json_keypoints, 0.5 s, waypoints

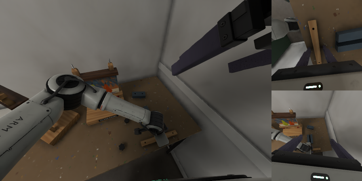R 314 -179 1242, 64 0 -77, 0 -100 0, 128. L 317 -159 776, 5 -26 -96, 98 21 0, 54. Base. Head -5 45. Camera 151 -7 1348, 70 -6 -71, -9 -100 0
{"right": {"points": [237.2, -179.4, 1333.6, 314.5, -105.4, 1241.8, 314.3, -253.4, 1241.7]}, "left": {"points": [311.1, -128.1, 892.2, 353.7, -151.4, 776.3, 281.1, -167.1, 776.6]}, "base": [0.0, 0.0, 0.000], "head": [-0.086, 0.786]}

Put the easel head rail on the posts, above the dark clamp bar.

{"left": {"points": [311.0, -128.1, 892.2, 327.2, -157.0, 776.5, 307.4, -161.3, 776.5]}, "head": [-0.083, 0.786]}
